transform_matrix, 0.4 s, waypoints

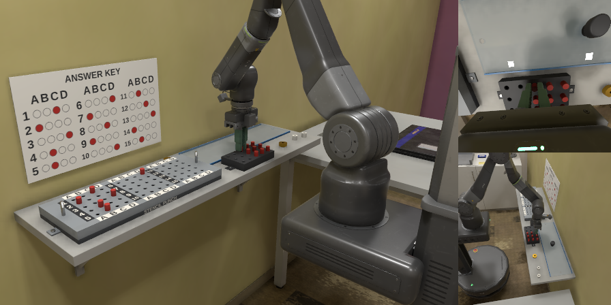R 510 -155 41, 0 0 -100, -1 -100 0, 12. Base. Camera -270 814 498, 61 -71 -36, -76 -65 1
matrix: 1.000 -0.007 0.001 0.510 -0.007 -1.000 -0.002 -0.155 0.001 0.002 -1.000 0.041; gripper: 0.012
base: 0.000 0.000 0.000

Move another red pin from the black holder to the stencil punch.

matrix: 1.000 -0.007 0.001 0.511 -0.007 -1.000 -0.003 -0.151 0.001 0.003 -1.000 0.084; gripper: 0.007
